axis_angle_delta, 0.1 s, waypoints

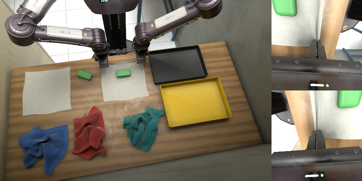R 315 -91 31, -7 0 -100, 100 -1 -7, 2. L 317 110 32, -8 0 -100, -100 0 8, 2. Base. Camera 838 -23 1012, -32 8 -94, 15 99 3

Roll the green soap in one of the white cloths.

right position: 0.8 0.0 1.2; rotation: -0.05 1.00 0.09 0.4; gripper: 0.5
left position: 0.7 0.0 1.2; rotation: 0.04 1.00 0.01 3.8; gripper: 0.0
base: 0.0 0.0 0.0
